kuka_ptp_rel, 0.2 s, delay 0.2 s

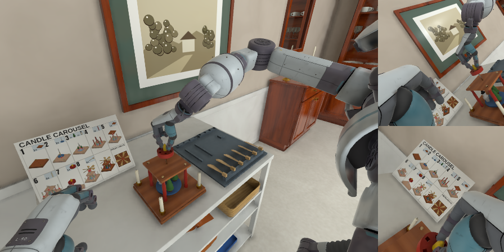R joints 130 7 -102 101 61 -75 91, 688 238 256, 5 1 -100, 99 16 5, 2, tips 21 42 153, 24 73 155, 9 55 79. L joints 28 50 43 99 104 -89 -46, 559 600 296, 37 -35 -86, -61 60 -51, 62, tips 22 -17 153, 30 -99 154, 6 -99 154. Torso joints 449. Camera 224 640 664, 56 -68 -47, -77 -63 -2

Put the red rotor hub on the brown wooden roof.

R: GRIP(5.7)
R: SET_thumb({thumb_x -0.3, thumb_y -3.0, thumb_z 0.3})
R: SET_index({index_x -0.6, index_y 3.2, index_z 0.2})
L: GRIP(61.8)
